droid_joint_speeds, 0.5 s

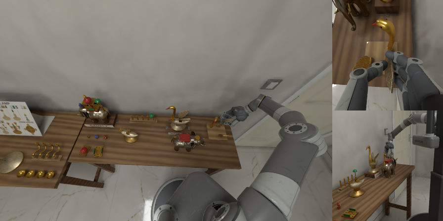R joints 9 80 36 56 -37 84 -51, 655 197 909, -39 36 -85, 76 65 -8, 0, tips 0 -11 175, 30 2 176, 0 12 178, -30 4 177. Torso joints 919. Base. Head 43 56. Camera -8 205 1776, 41 38 -83, 68 -73 0

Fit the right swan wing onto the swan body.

[0.38, -0.60, 0.16, 1.02, 0.22, -0.49, 0.36, 1.00, 0.000, 0.008, -0.006, 0.000, -0.002, -0.003, 0.000, -0.007, -0.004, 0.000, -0.004, -0.003, 0.000, 0.000, 0.000, 0.000, 0.00, 0.00]
